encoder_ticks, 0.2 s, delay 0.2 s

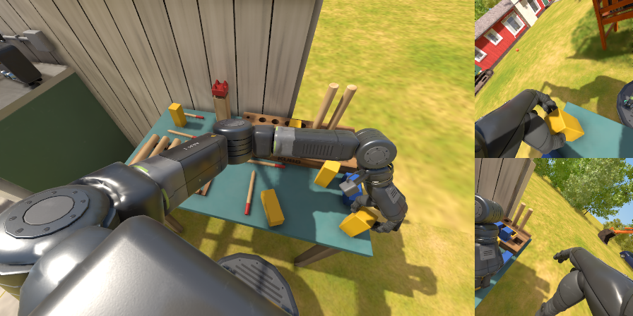R joints 69 87 -41 126 83 -67 27, 418 -333 332, 17 5 -98, 95 25 18, 96, tips 15 -12 123, 23 106 124, 6 106 125, -10 40 67, -21 39 60. L joints 71 1 -77 77 87 -66 -39, 395 -172 103, 1 0 -100, 31 95 0, 41, tips 15 -17 124, 24 -73 126, 6 -73 126, -10 -40 65, -21 -39 59. Torso joints 261. Base. Head 31 50. Camera 90 36 602, 50 33 -80, 51 -86 -4
2828,3040,1582,3483,2995,1285,2352,96,15,-12,123,23,106,124,6,106,125,-10,40,67,-21,39,60,2854,2057,1168,2929,3036,1296,1601,41,15,-17,124,24,-73,126,6,-73,126,-10,-40,65,-21,-39,59,261,0,0,2048,2396,2619

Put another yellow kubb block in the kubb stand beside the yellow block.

2828,3040,1582,3483,2995,1285,2352,96,15,-12,123,23,106,124,5,106,125,-10,40,67,-21,39,60,2901,2068,1191,2983,3027,1278,1717,25,17,-40,120,23,-61,123,6,-61,122,-10,-40,61,-20,-39,56,261,0,0,2048,2396,2619
